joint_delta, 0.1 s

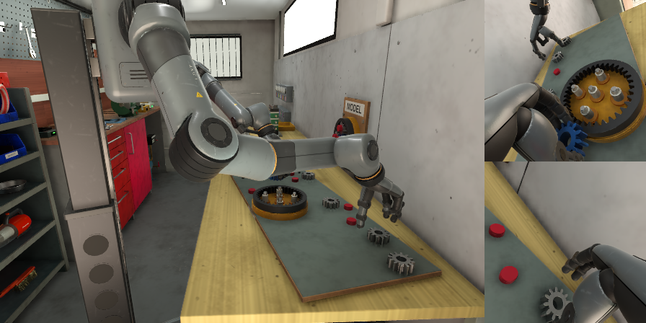R joints 0 42 -17 95 27 -48 23, 550 -382 920, -1 0 -100, 100 -2 -1, 82, tips 17 -3 124, 28 96 125, 6 96 125, -13 40 66. L joints 55 45 -91 107 43 -31 22, 463 -28 945, 0 0 -100, -36 93 0, 40, tips 17 -14 124, 26 -69 124, 6 -73 124, -14 -42 56. Torso joints 843. Base. Camera -20 -846 1278, 38 88 -29, 92 -40 -2

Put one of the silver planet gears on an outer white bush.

R507487497467488520503500t500500500i500500500m500500500r500500499 L454428537504391413598485t502479497i499510497m500509498r500499500
